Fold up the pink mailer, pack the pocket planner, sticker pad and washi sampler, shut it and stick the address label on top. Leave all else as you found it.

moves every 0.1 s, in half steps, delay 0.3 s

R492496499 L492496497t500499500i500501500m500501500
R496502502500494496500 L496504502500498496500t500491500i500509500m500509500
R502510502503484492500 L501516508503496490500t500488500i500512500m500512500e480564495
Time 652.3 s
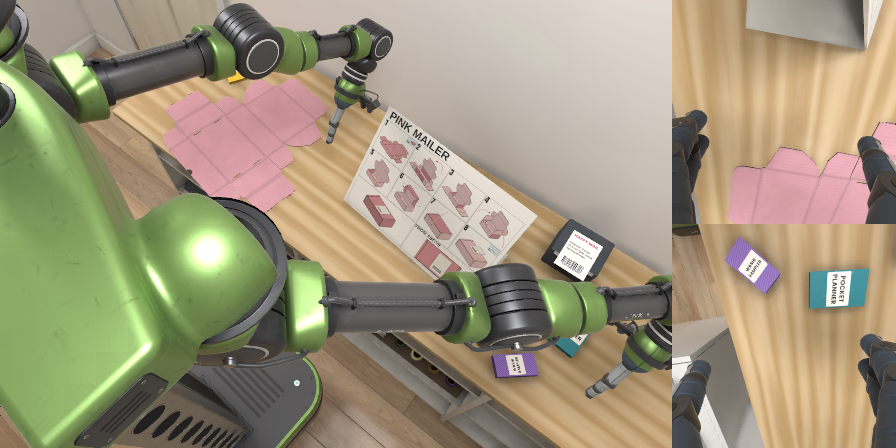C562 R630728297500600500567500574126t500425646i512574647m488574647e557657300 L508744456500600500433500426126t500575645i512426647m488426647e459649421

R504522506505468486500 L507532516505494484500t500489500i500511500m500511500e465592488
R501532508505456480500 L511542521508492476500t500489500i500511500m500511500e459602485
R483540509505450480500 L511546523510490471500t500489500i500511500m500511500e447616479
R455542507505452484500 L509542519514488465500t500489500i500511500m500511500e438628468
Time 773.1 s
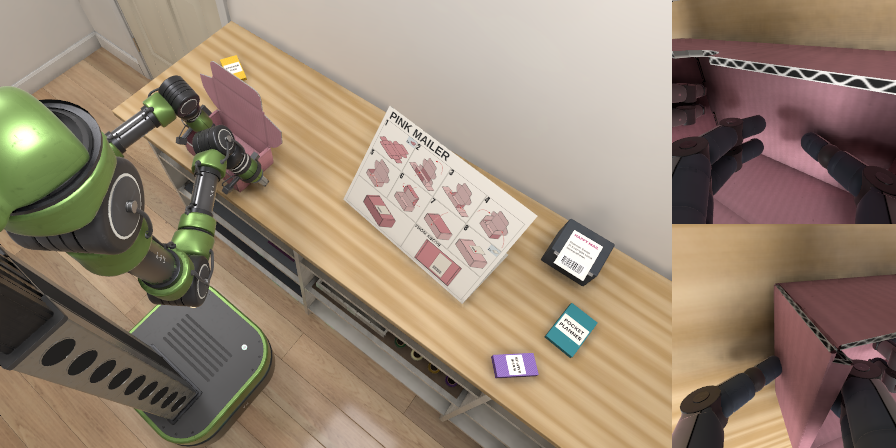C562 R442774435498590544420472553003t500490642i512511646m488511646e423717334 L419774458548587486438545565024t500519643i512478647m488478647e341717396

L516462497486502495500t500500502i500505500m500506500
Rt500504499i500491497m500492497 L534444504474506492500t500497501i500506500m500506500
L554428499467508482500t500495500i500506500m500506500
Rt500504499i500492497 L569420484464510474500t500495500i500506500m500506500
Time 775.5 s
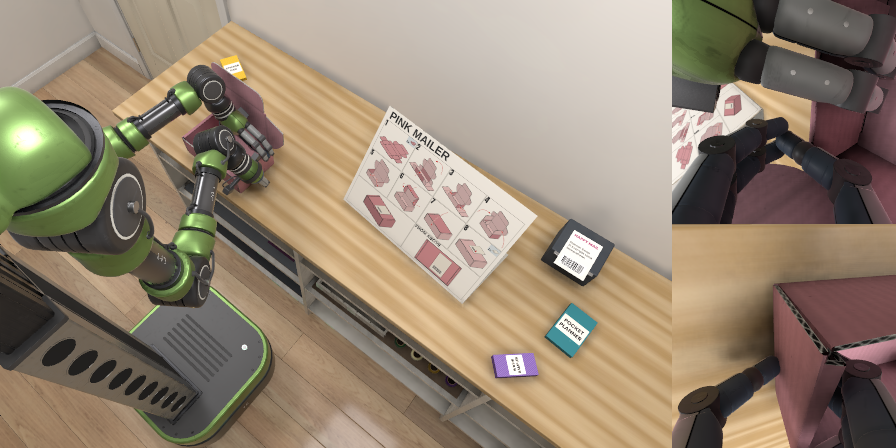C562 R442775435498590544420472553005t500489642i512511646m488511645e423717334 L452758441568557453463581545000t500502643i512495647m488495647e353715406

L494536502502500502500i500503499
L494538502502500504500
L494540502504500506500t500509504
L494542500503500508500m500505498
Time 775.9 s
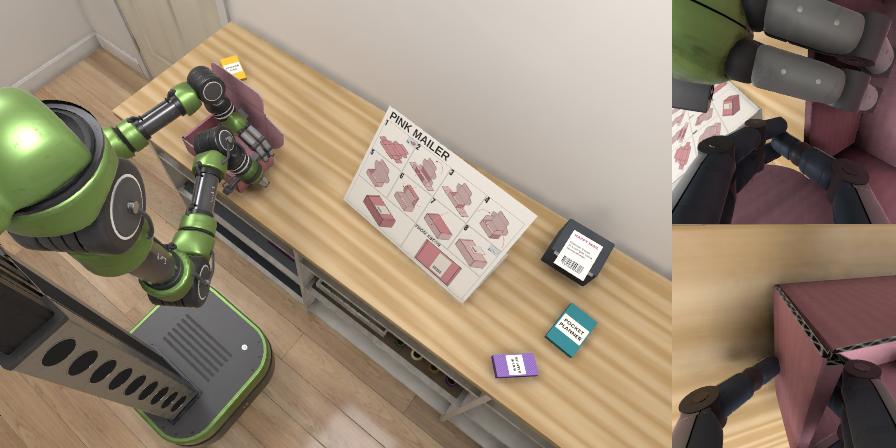C562 R442775435498590544420472553005t500489643i512511646m488511645e423717334 L451760442568557454463581546000t500495640i512493647m488493648e353715406

L494544500503500508500m500505498
L494542498503498508500t500510505i500508497m500508497
L496542496503498508500t500505502i500515493m500515493
Lt500501500i500521490m500521490
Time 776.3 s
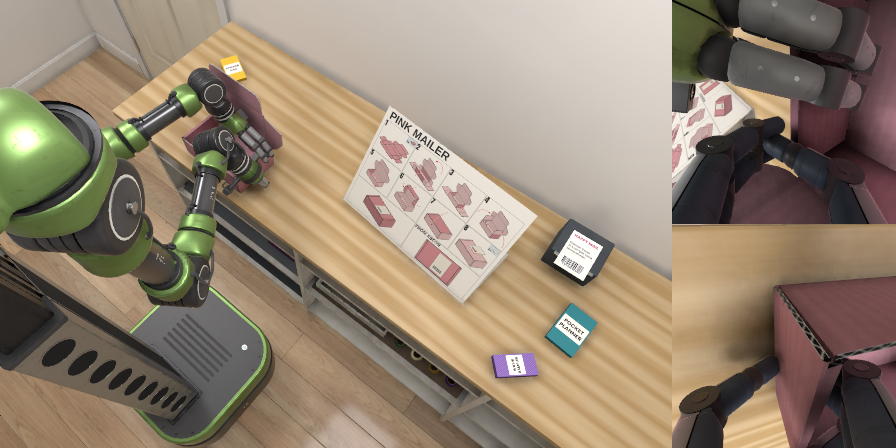C562 R442775434498590544420472553005t500489643i512511646m488511646e423717334 L451763443566561456461578549000t500489636i512492648m488492648e353715406

L496534494t500501501i500522489m500522489
Lt500504503
Li500518490m500518490
hold
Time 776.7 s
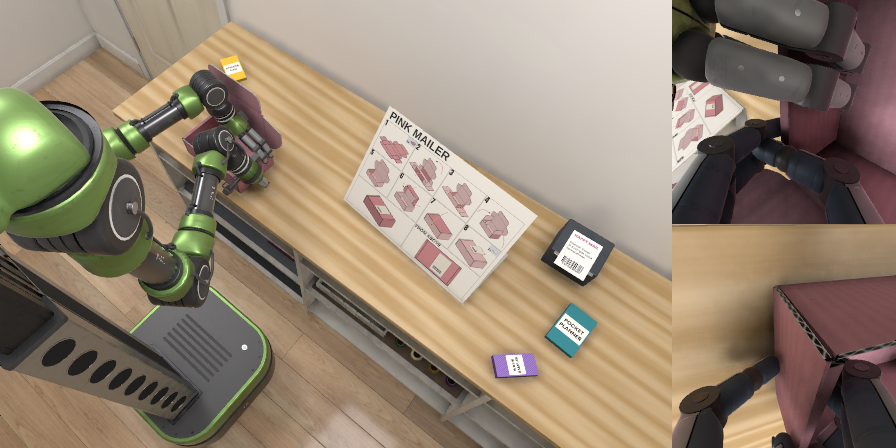C562 R442775434498590544420472553005t500489643i512511646m488511646e423717334 L451764443565563458459576550000t500484631i512496646m488496646e354715406

Li500518491m500519491
hold
Lt500504504m500519491
Rt500502499i500496499m500497499 Li500518491
Rt500501500i500499500m500499500
Rt500498500i500501500m500501500 Lt500503505i500519491
Rt500497500i500503499m500503499
Rt500496500i500504499m500504499 Lm500520490
Rt500491501i500510500m500509500 Lt500503504
Rt500489502i500512501m500511501
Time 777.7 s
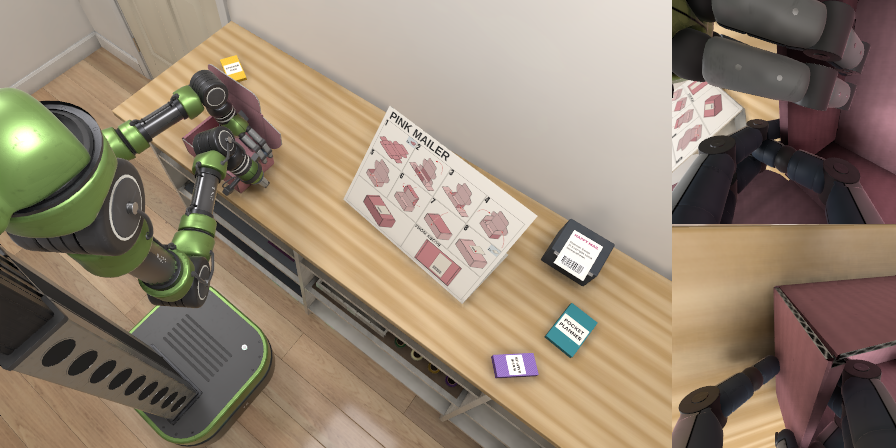C562 R442775434498590544420472553008t500487643i512513647m488513646e423717334 L451764443565563458459576550000t500483631i512497645m488497645e354715406

Rt500490501m500509501
Rt500494501i500505500m500506501
Rt500496501
Rt500496501
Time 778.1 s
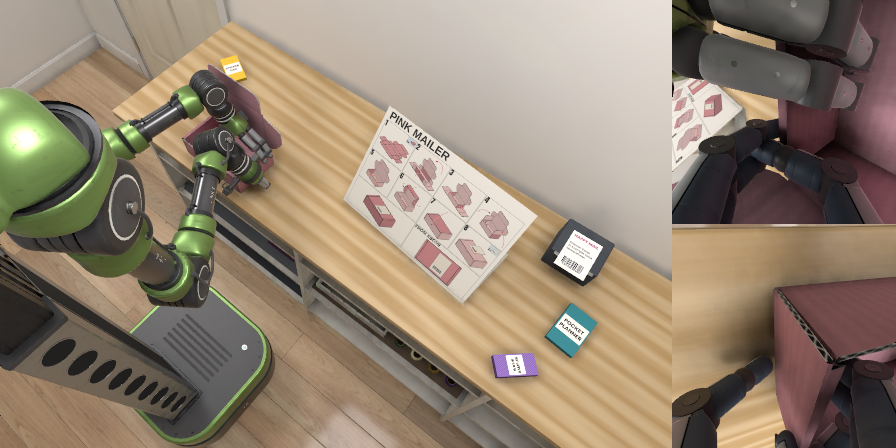C562 R442775434498590544420472553027t500478645i512522647m488522646e423717334 L450764443565563458459576550000t500483631i512496646m488496646e354715406

Rt500496501
Rt500496501
Rt500496501
R502498500t500496501 L499520490496502500500
R502492500t500496501 L503502486494502498500
R502488500t500496501 L507482482492502497500
L511460479494500498500
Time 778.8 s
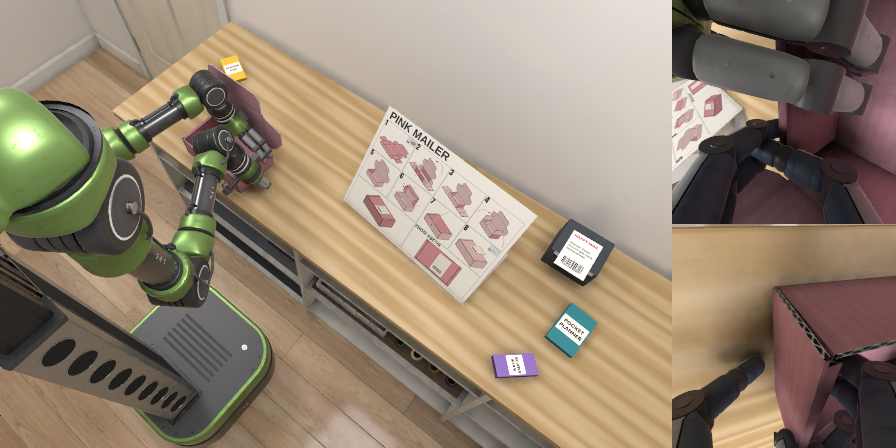C562 R442775434498590544420472553034t500474645i512526647m488526647e423717334 L450764443565563458459576550000t500483631i512496646m488496646e354715406

Rt500501500 L511440481t500500501
L509426487t500505504i500509495m500509495
Rt500502499 L488432499t500504504
L459444519t500501502i500511494m500511494
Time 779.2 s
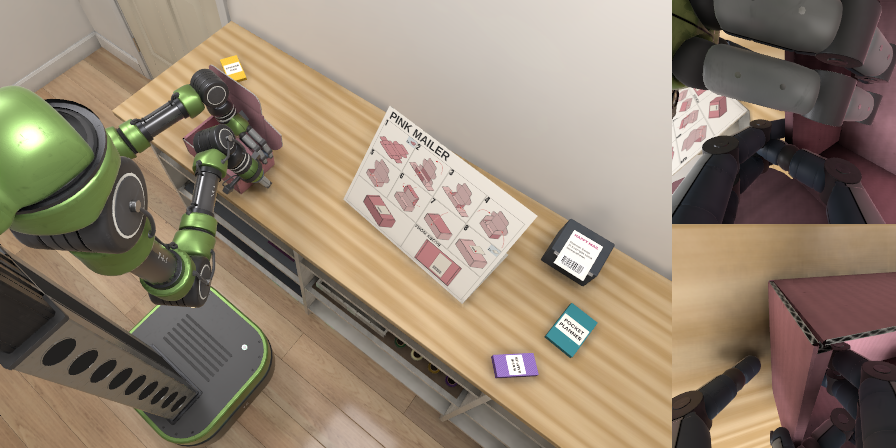C562 R442773435498590544420472553038t500470646i512526647m488526647e423717333 L452760441566561455460578547000t500488634i512501644m488501644e354715405

R500490500t500501500 L433460538502500502500t500500502i500512494
R500474500 L423476545504500504500i500512493m500512493
R498458498 L425486543507498508500i500512494m500512494
R498448496 L425492539511498511500t500502503i500510495m500510495
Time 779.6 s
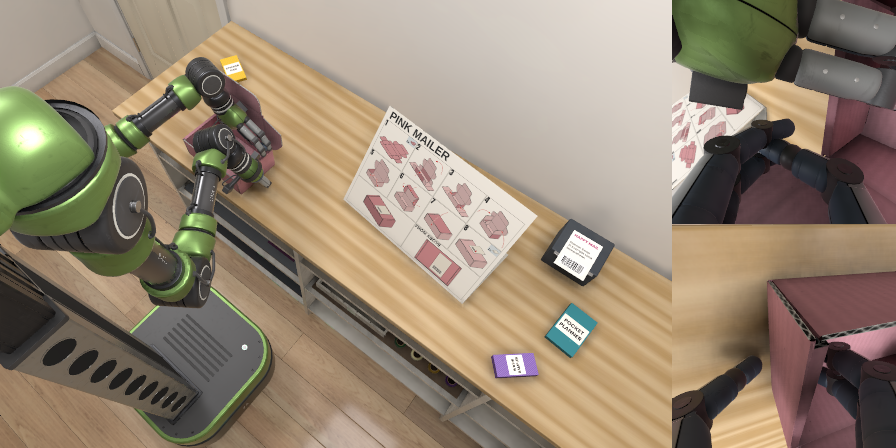C562 R442773434498590544420472553036t500472645i512526647m488526647e423717333 L449751442566561456460578547000t500488634i512500645m488501645e352715405

R499442492 L427494539513498513500t500507505i500506498m500506498
R501438488 L427496539515498515500t500512507i500502500m500501500
R505436484 L429498540515496517500t500516509i500498502m500498502
R507436480 L429500538517496519500t500516509i500497502m500497502
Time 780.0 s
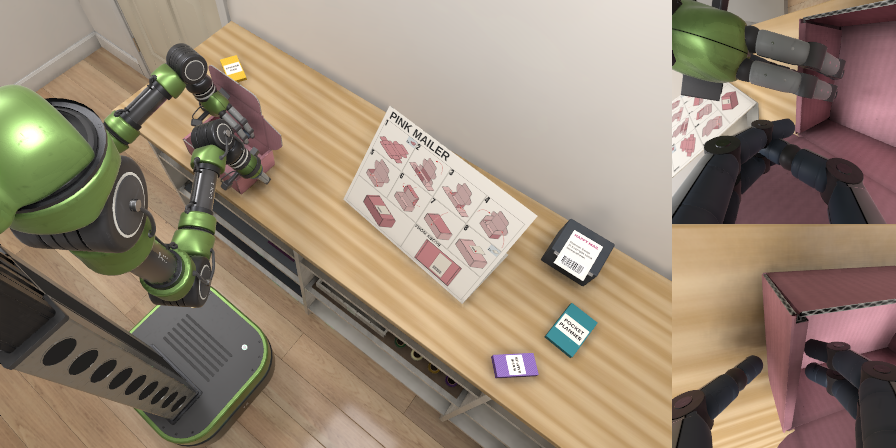C562 R442767434498590544420472553036t500473646i512526647m488526647e423717333 L437748449564565459456574550000t500488634i512500645m488500645e349716404

R512444475 L427500537517496519500
R520456465 L427498537519496519500t500515508i500497501m500497501
R529468456 L427498539519496517500i500497501m500497501
R535474452 L429498538519496517500t500515507
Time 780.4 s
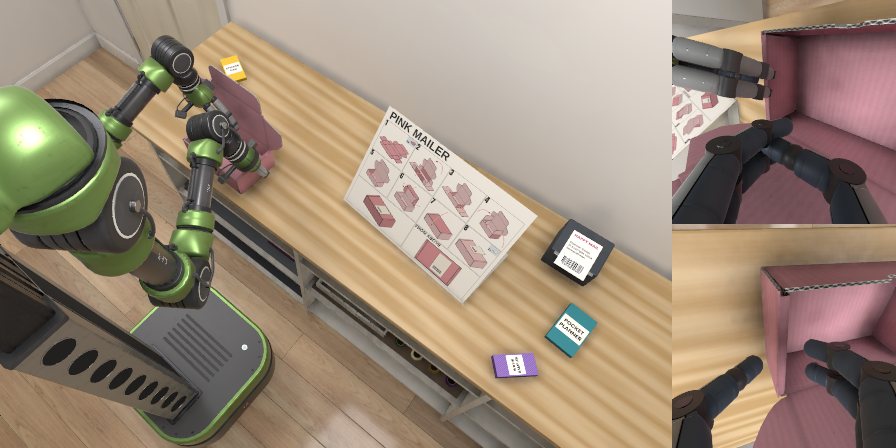C562 R443756432498590544420472553036t500473646i512526647m488526647e423717332 L425748457557575467448564556000t500491635i512499647m488499647e346716403

R531480458 L421498543519496519500i500497502m500497502
R520488471 L409498550523494523500
L415498547521496523500t500513507i500497502m500497502
L440500530t500513506
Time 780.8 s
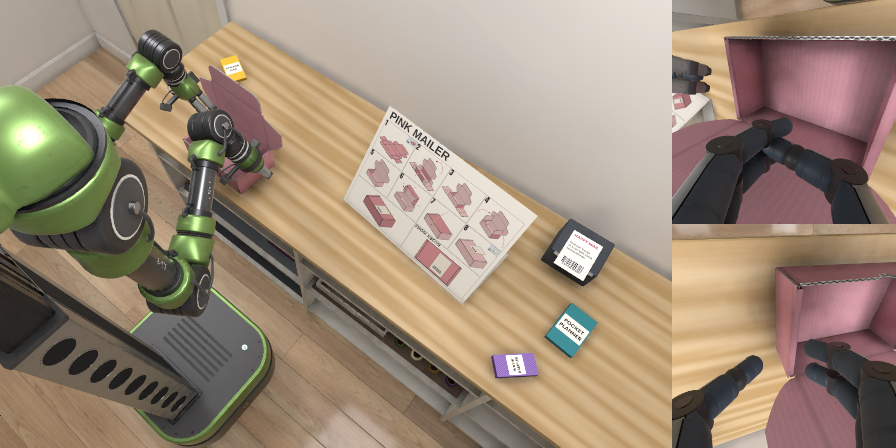C562 R448751425498590544420472553036t500473646i512526647m488526647e423717327 L413748464550583476441553561000t500492635i512499647m488499647e344717401

L469500514507498508500
Lm500496502
Lt500512506
Li500495502
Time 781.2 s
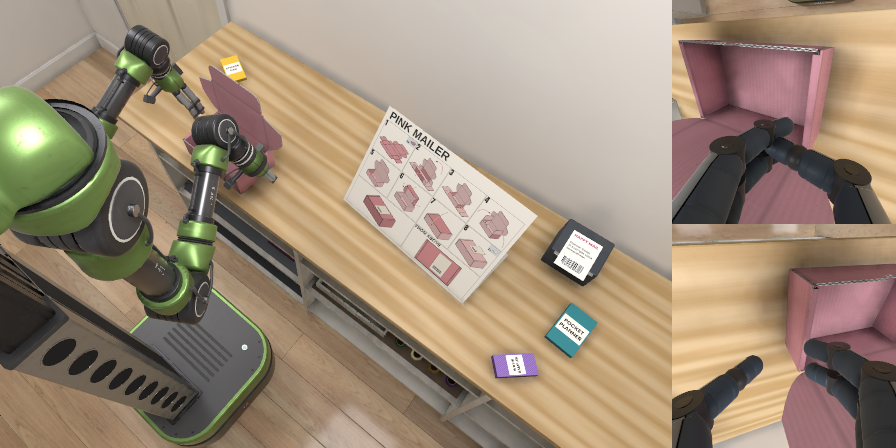C562 R449750423498590544420472553036t500473646i512526647m488526647e423717326 L402748470542589485435542564000t500494634i512500648m488501648e342717400

Lt500512505m500495502
hold
R498498498 Li500495503m500494503
R498496494 L498500498i500494503
hold
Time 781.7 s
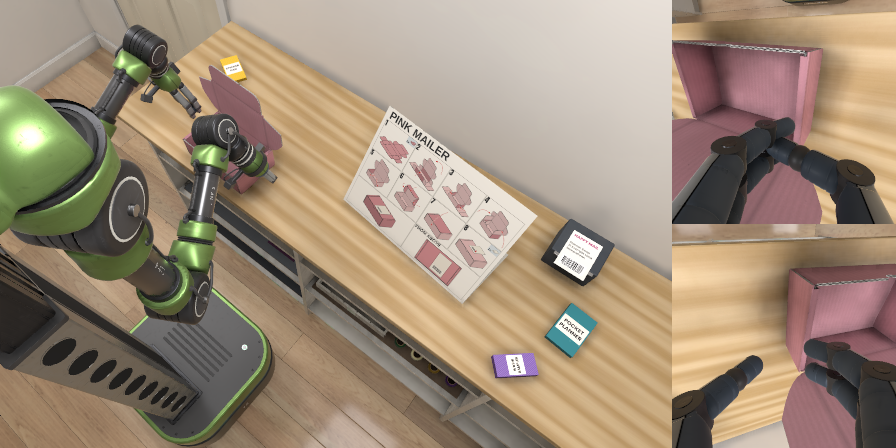C562 R449750423498590544420472553036t500473646i512526647m488526647e423717326 L401748471542590485435541564000t500496634i512501648m488501648e342717400

hold
Lt500503503i500499499m500500499
Lt500491497i500509494m500509494
Lt500481492i500517489m500517489
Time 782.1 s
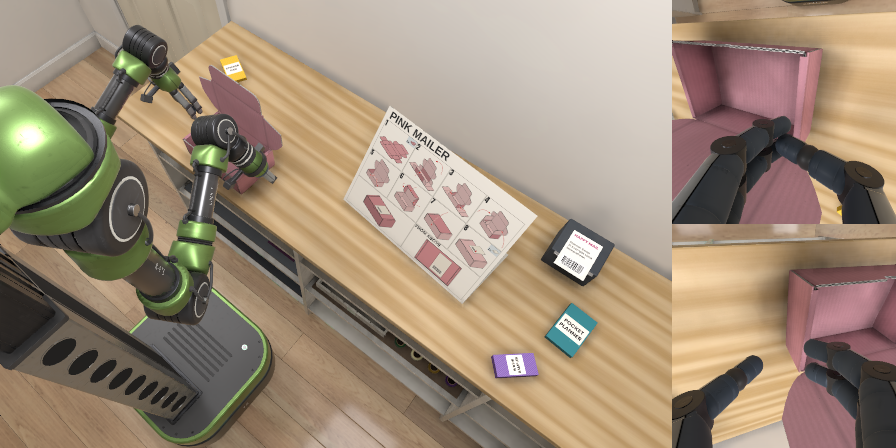C562 R449750423498590544420472553036t500473646i512526647m488526647e423717325 L401748470542590485435541564000t500506639i512496650m488496651e342717400

Lt500481491i500516490m500516490
L507504490496502494500t500489495i500509495m500509494
L515514481489504487500t500497499i500504498m500504498
L522526475483506479500t500503502i500499501m500499501
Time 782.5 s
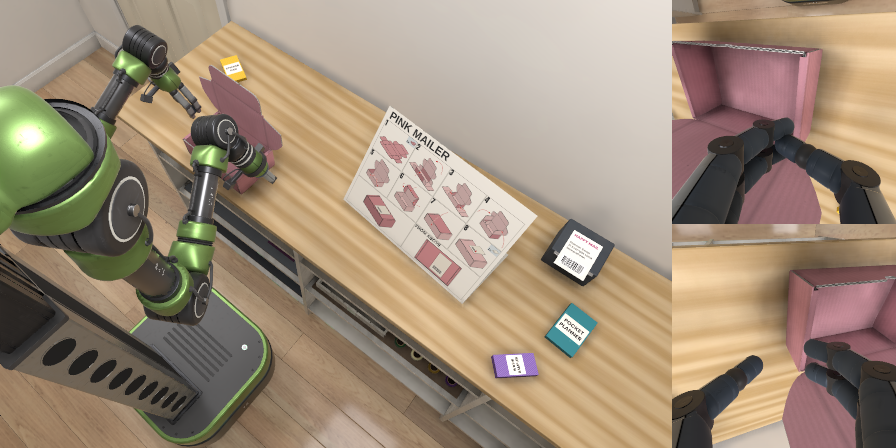C562 R449750423498590544420472553036t500473646i512526647m488526647e423717325 L401748470542590485435541564000t500499638i512500646m488500647e342717400

L520536477479506477500t500506503i500497502m500497502
L515542483483506479500
L507544490489504485500
L502540494m500499500
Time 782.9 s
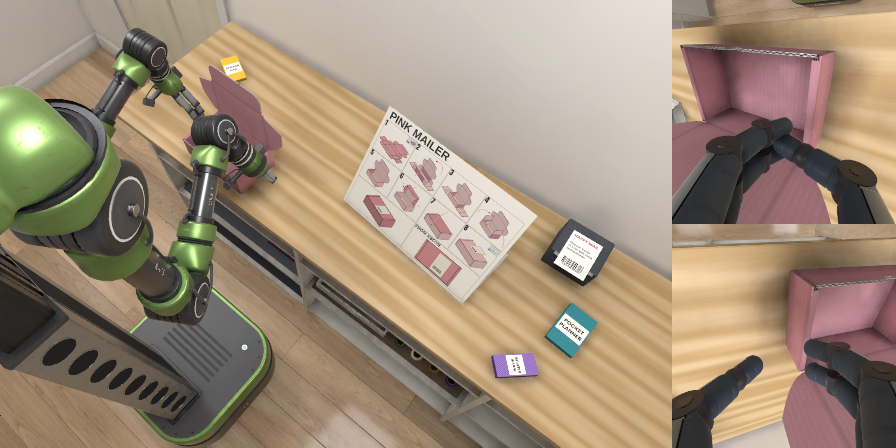C562 R449750423498590544420472553036t500473646i512526647m488526647e423717325 L405753467550583476441553561000t500501640i512498648m488498648e341717399

L500532496
L500528496
L498526498t500501501
L500526498i500500499
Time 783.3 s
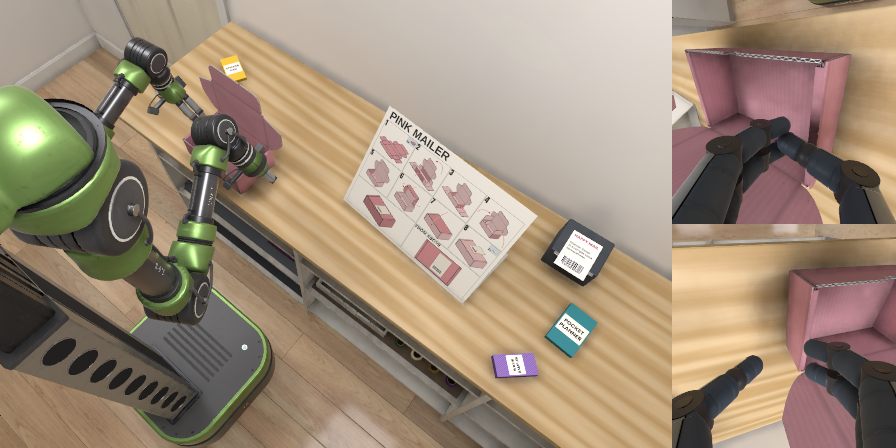C562 R449750423498590544420472553036t500473646i512526647m488526647e423717325 L405759466554580473445558560000t500504641i512497649m488497648e341717398

L500526498502500502500t500500501i500501499m500501499
L502530496504498506500t500494497i500510495m500510495
L505534492505498508500t500487493i500518491m500518491
L505532490t500487492i500520489m500520489
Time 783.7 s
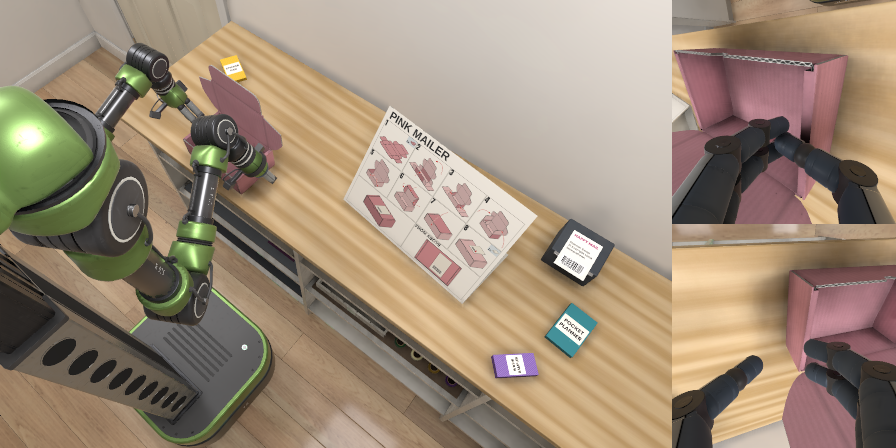C562 R449750423498590544420472553036t500473646i512526647m488526647e423717325 L405761467554580474445557561000t500499638i512495649m488495649e340717398

R500500500 L505528492t500492495
Lt500495497i500515492m500515492
L503522490498500502500t500496499i500516492m500517492
Lt500496500
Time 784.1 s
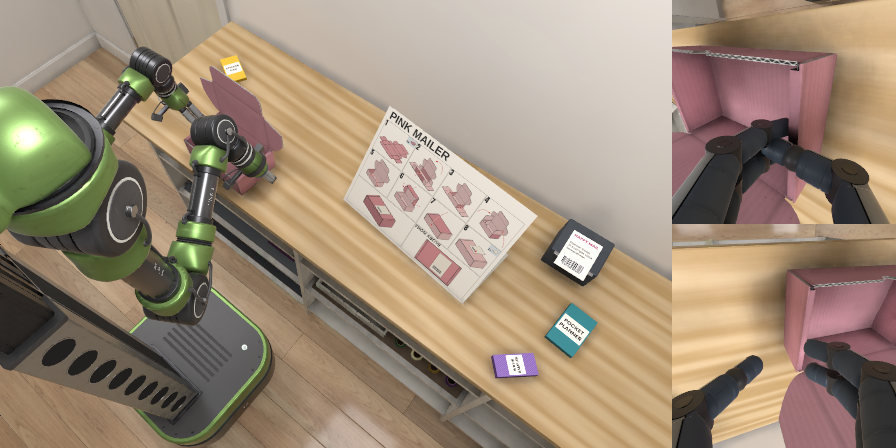C562 R449750423498590544420472553036t500473646i512526647m488526647e423717326 L405764467551583476442553562000t500490633i512500646m488500646e340717397

Li500516491m500517491
hold
L505522490t500496500m500517490
L505520490t500497501i500515492m500516491
L505510490t500509506i500502496m500503496
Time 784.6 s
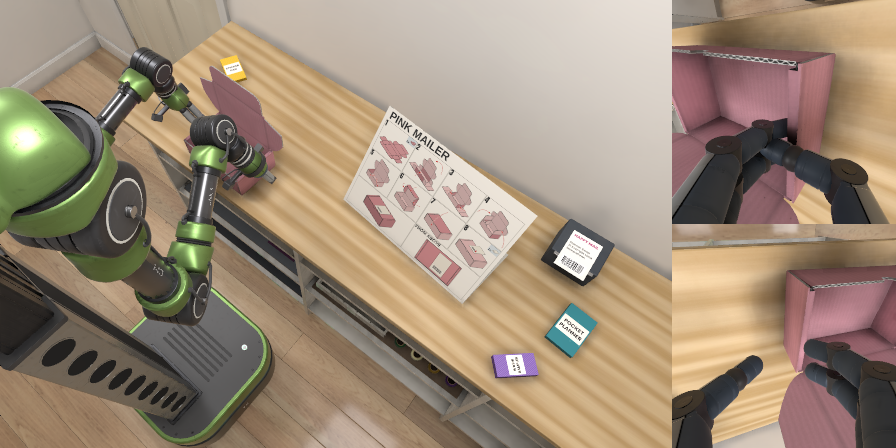C562 R449750423498590544420472553036t500473646i512526647m488526647e423717326 L405764467551583477442553562000t500490633i512500646m488500646e340717398

L503498490t500523510i500484500m500484500
L503484492t500536512i500478501m500479501
L500466494500500502500t500539513
L498442496506498506500t500541512i500481502m500482502
L498430500509498513500t500540507i500489501m500488501
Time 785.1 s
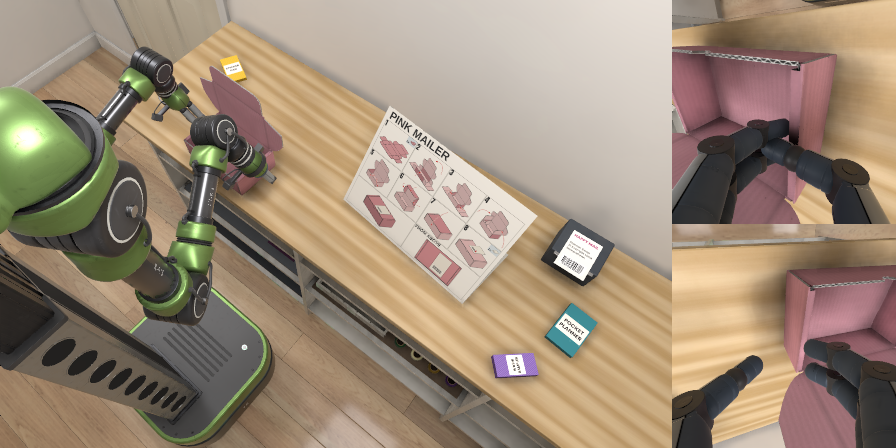C562 R449750423498590544420472553036t500473646i512526647m488526647e423717326 L406763466551583476442553562000t500495635i512492644m488492645e340717398

L500426502517496519500t500530502m500493500
L498432502521494523500t500503500m500496500
L498454498517496519500t500489500i500499500
Lt500486500
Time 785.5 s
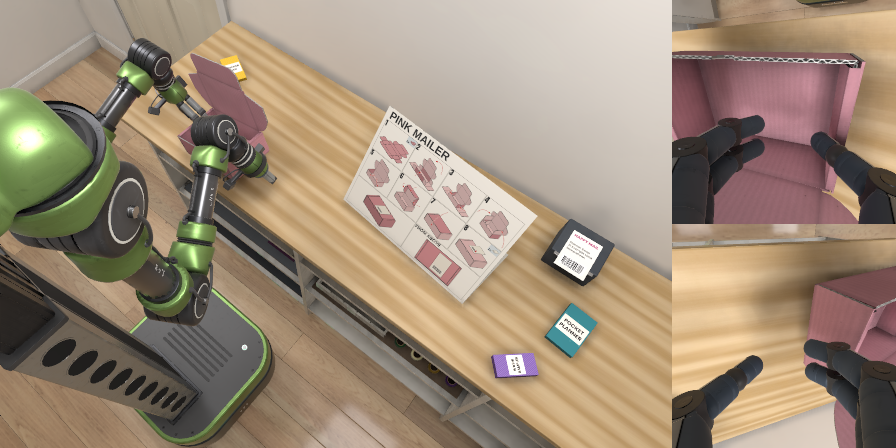C562 R449750423498590544420472553036t500473646i512526647m488526647e423717326 L405753467546587480438547563052t500542646i512473647m488473647e341717399

Lt500491499
hold
hold
hold
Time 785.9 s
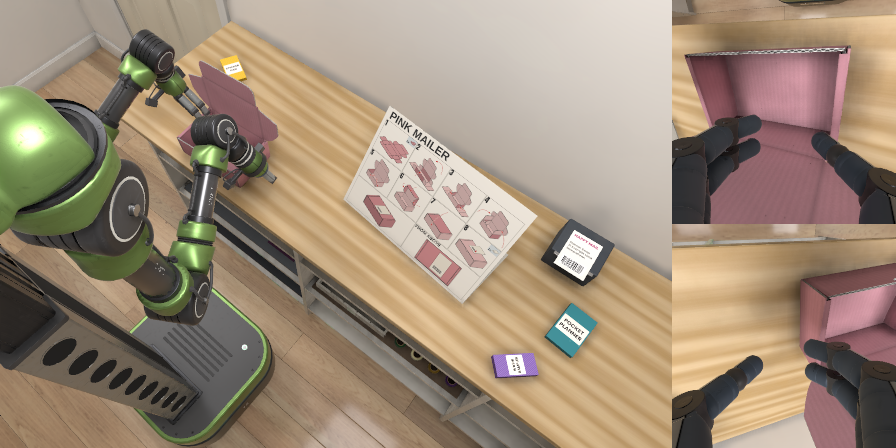C562 R449750423498590544420472553036t500473646i512526647m488526647e423717325 L405747467539591488434537565041t500530646i512472647m488472647e342717399

hold
B500499499
B500492495
B499481488
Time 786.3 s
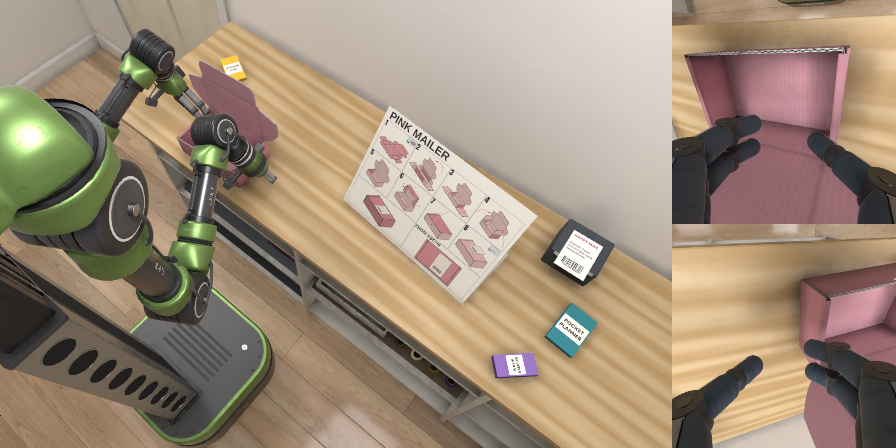C562 R449750423498590544420472553036t500473646i512526647m488526647e423717325 L405747467539591488434537565040t500529645i512472647m488472647e342717399

B498468480
B497457473
B496447466
B495440462
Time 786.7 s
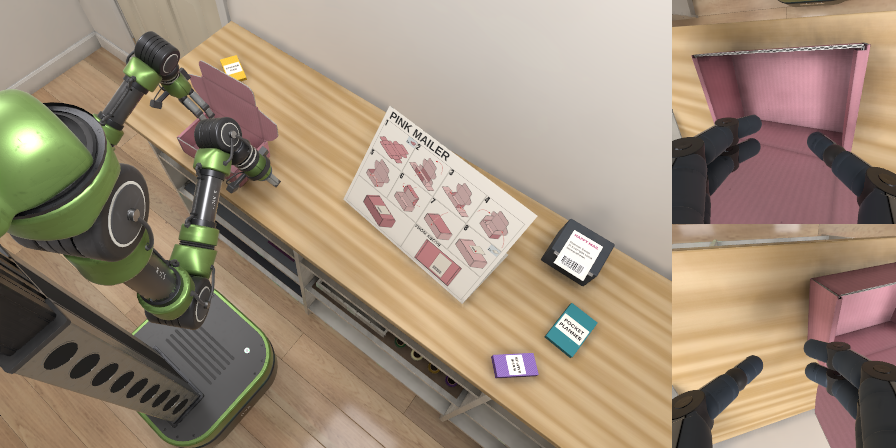C562 R455750417500590544422473556036t500473646i512526647m488526647e427717319 L413748462539591486436538567040t500529645i512472647m488472647e349717395

B494436459
B494434458
B494434457
B494437459
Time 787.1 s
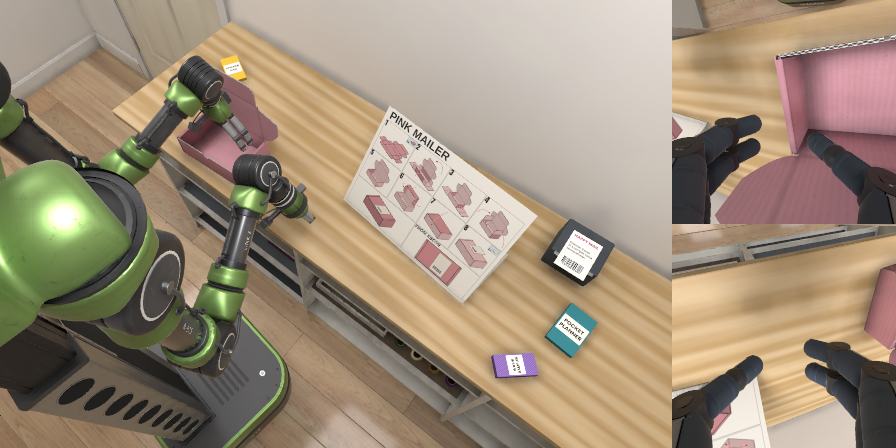C562 R481750388504590544428472564036t500473646i512526647m488526647e441717295 L444747438537591482443537574040t500529645i512472647m488472647e372717379

B495442462
B496450467
B497459473
B498470480
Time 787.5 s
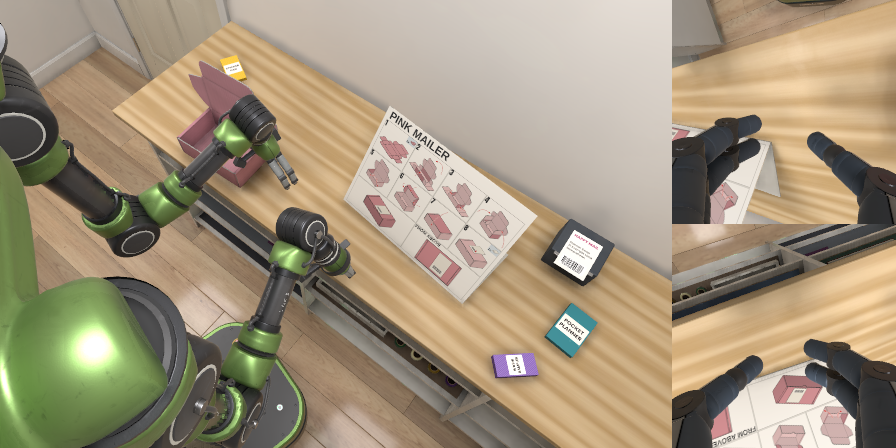C562 R505750355509590543436472572036t500473646i512526647m488526647e454717267 L473747408534591478453537580040t500529645i512472647m488472647e395717359

B499481488
B500492495
B504493493
B510484485
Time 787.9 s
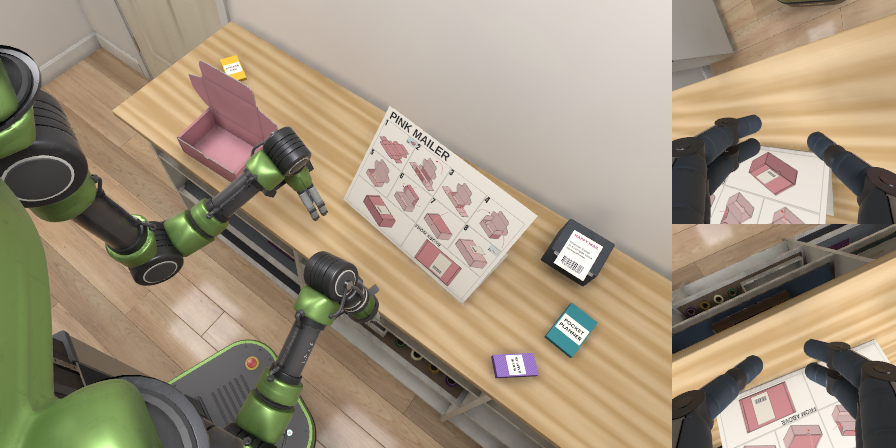C562 R515750336512590543441472576036t500473646i512526647m488526647e459717253 L487747391533592476458537583040t500529645i512472647m488472647e406717348

B517472474
B523461466
B528453458
B530446453
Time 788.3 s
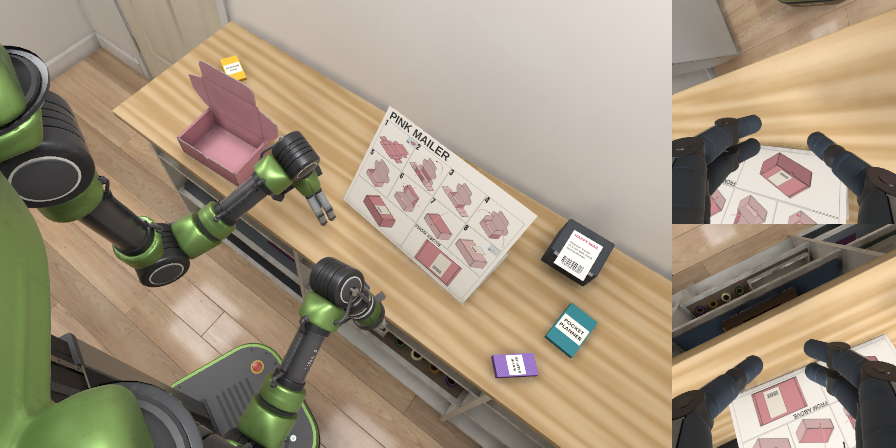C562 R524750328515590541445473579036t500473646i512526647m488526647e464717247 L500748385532591474462538585040t500529645i512472647m488472647e415717345

B532443449
B532442448
B532443448
B530446451
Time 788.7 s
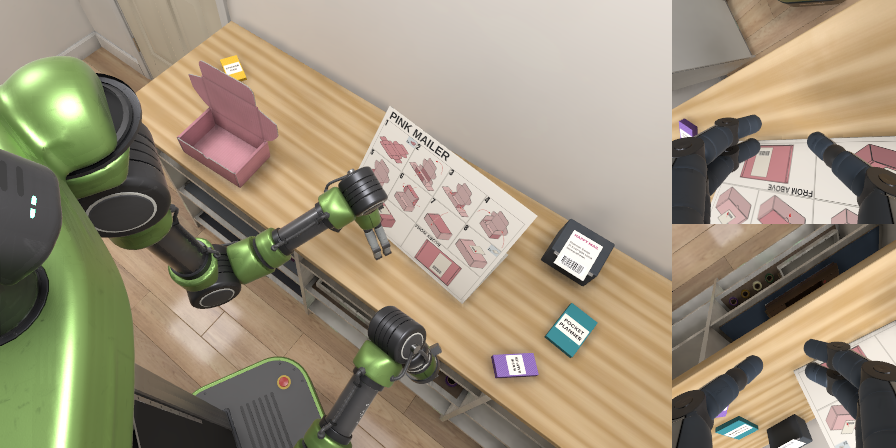C562 R554750297520590539457472586036t500473646i512526647m488526647e480717228 L537748357527591470475537589040t500529645i512472647m488472647e445717331

B527452455
L498498500 B523459462
B519468470
B514478480
